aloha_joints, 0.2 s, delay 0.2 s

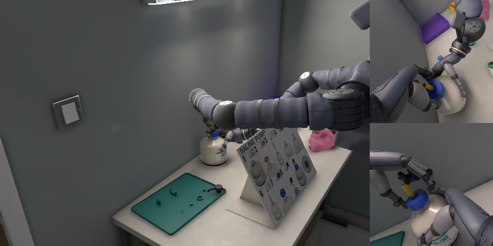R joints 75 10 -122 74 -24 -39 -159, 648 98 86, 31 87 -39, 94 -34 0, 96, tips 14 -19 119, 21 109 122, 4 109 123, -12 108 121, -28 104 102. L joints 81 27 -88 60 111 -58 -50, 652 99 148, 0 1 -100, -27 96 1, 59, tips 15 -9 125, 24 -84 126, 6 -84 125, -10 -40 64, -22 -40 58. Torso joints 727. Base. Camera -217 1121 775, 66 -64 -40, -71 -70 -6
[1.408, 0.465, -1.535, 1.046, 1.936, -1.008, -0.871, 0.62, 0.015, -0.009, 0.125, 0.024, -0.084, 0.126, 0.006, -0.084, 0.125, -0.010, -0.040, 0.064, -0.022, -0.040, 0.058, 1.315, 0.182, -2.123, 1.297, -0.413, -0.678, -2.767, 1.00, 0.014, -0.019, 0.119, 0.021, 0.109, 0.122, 0.004, 0.109, 0.123, -0.012, 0.108, 0.121, -0.028, 0.104, 0.102, 0.727, 0.000, 0.000, 0.000]

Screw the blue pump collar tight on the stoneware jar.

[1.540, 0.557, -1.785, 1.358, 1.517, -0.702, 0.126, 0.61, 0.015, -0.010, 0.125, 0.024, -0.084, 0.126, 0.006, -0.084, 0.125, -0.010, -0.040, 0.066, -0.021, -0.039, 0.060, 1.314, 0.182, -2.122, 1.292, -0.413, -0.673, -2.764, 1.00, 0.012, -0.008, 0.122, 0.020, 0.095, 0.126, 0.004, 0.103, 0.124, -0.012, 0.100, 0.123, -0.028, 0.105, 0.102, 0.727, 0.000, 0.000, 0.000]
